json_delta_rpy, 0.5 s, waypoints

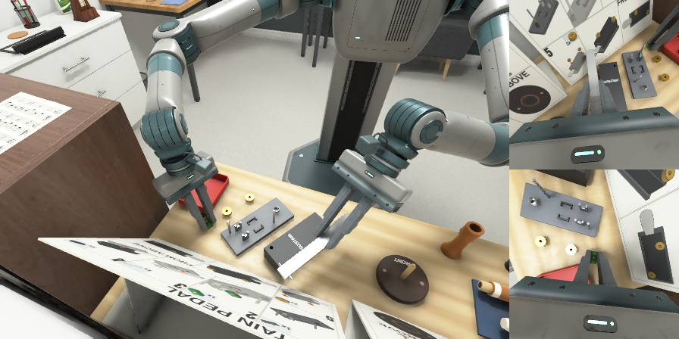R 718 -368 20, 13 21 -97, 85 -52 0, 17. L 742 -91 100, 49 -40 -78, -63 -78 0, 23. Base. Camera 1035 -145 590, -65 -19 -73, -25 97 -3

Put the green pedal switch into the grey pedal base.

{"right": {"position": {"x": -0.3, "y": 2.1, "z": 17.8}, "rotation": {"roll": -0.1, "pitch": -0.1, "yaw": 0.0}, "grip": 0.00}, "left": {"position": {"x": 0.3, "y": 0.1, "z": 0.1}, "rotation": {"roll": 0.0, "pitch": -0.1, "yaw": 0.0}, "grip": 0.00}, "base": {"forward": 0.1, "left": 0.0, "turn_left": 0.0}}
